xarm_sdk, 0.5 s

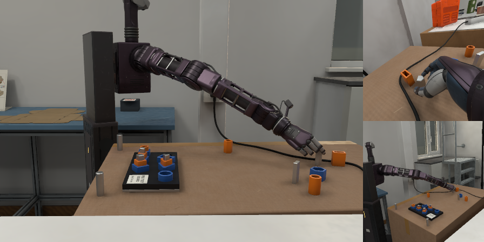R 407 -773 49, 75 -18 -64, -24 -97 -1, 19, tips 13 17 104, 13 61 105, 5 37 62, -8 34 56, -18 33 50. Base. Camera -392 -1465 321, 42 89 -19, 90 -43 1
arm.set_servo_cartesian([407.4, -772.8, 49.2, -179.4, -50.1, -14.2])
arm.set_gripper_position(198)
arm.move_thumb(12.8, 17.2, 104.3)
arm.move_index(12.8, 60.6, 104.9)
arm.move_middle(5.3, 36.5, 62.4)
arm.move_ring(-8.4, 33.8, 55.6)
arm.move_little(-18.2, 32.8, 49.7)
base.move(0.0, 0.0, 0.0)

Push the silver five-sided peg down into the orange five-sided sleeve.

arm.set_servo_cartesian([407.4, -773.0, 49.2, -179.4, -50.1, -14.2])
arm.set_gripper_position(75)
arm.move_thumb(12.9, 25.9, 104.3)
arm.move_index(12.8, 53.8, 105.0)
arm.move_middle(4.5, 36.6, 62.2)
arm.move_ring(-9.1, 33.9, 55.4)
arm.move_little(-18.0, 32.8, 49.3)
base.move(-0.1, 0.1, 0.0)
